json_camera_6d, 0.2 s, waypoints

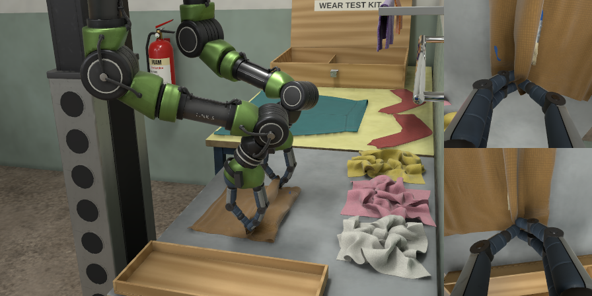R 61 164 1221, 12 94 31, 94 0 -35, 0, tips 0 -5 144, 12 5 147, -12 5 147. L 150 83 1431, 12 94 32, -94 0 35, 0, tips 0 6 145, 12 -4 146, -12 -6 147. Base. Camera 1405, -5 -94 -34
{"right": {"position": [0.061, 0.164, 1.221], "rotation": [0.326, -0.333, 0.885, 0.938, -0.002, -0.346], "gripper": 0.000, "thumb": [0.000, -0.005, 0.144], "index": [0.012, 0.005, 0.147], "middle": [-0.012, 0.005, 0.147]}, "left": {"position": [0.150, 0.083, 1.431], "rotation": [-0.327, 0.338, -0.883, -0.938, 0.001, 0.348], "gripper": 0.000, "thumb": [0.000, 0.006, 0.145], "index": [0.012, -0.004, 0.146], "middle": [-0.012, -0.006, 0.147]}, "base": [0.000, 0.000, 0.000]}

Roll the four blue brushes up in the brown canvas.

{"right": {"position": [0.051, 0.166, 1.225], "rotation": [0.326, -0.333, 0.885, 0.938, -0.005, -0.347], "gripper": 0.030, "thumb": [0.000, -0.023, 0.146], "index": [0.012, 0.022, 0.147], "middle": [-0.012, 0.022, 0.147]}, "left": {"position": [0.140, 0.084, 1.436], "rotation": [-0.327, 0.337, -0.883, -0.938, 0.001, 0.348], "gripper": 0.030, "thumb": [0.000, 0.024, 0.146], "index": [0.012, -0.023, 0.147], "middle": [-0.012, -0.022, 0.147]}, "base": [0.000, 0.000, 0.000]}
